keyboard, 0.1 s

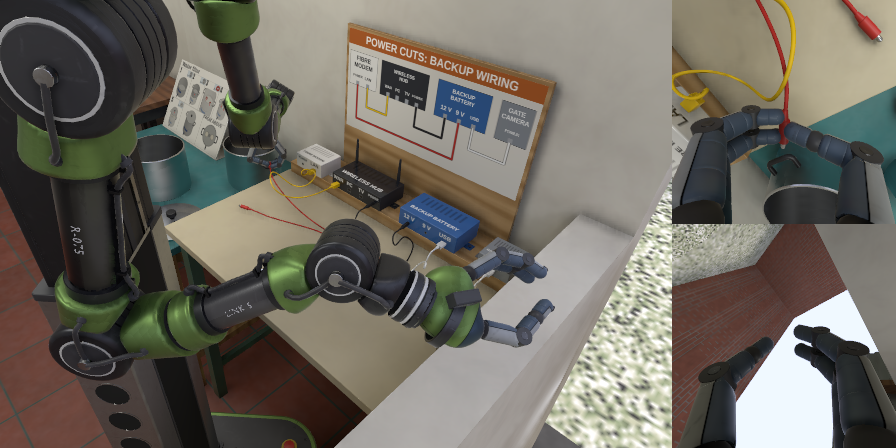R 244 406 407, 95 8 30, -22 -53 82, 22, tips 0 -20 146, 12 19 147, -12 19 147. L -192 784 1317, 15 99 -3, -98 15 -10, 1, tips 0 9 124, 12 -8 130, -12 -9 130. Base. Camera 865, 1 61 80, 100 -2 0

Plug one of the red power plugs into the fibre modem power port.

R> x1 L> d2 f1 w4 e6 j1 x1
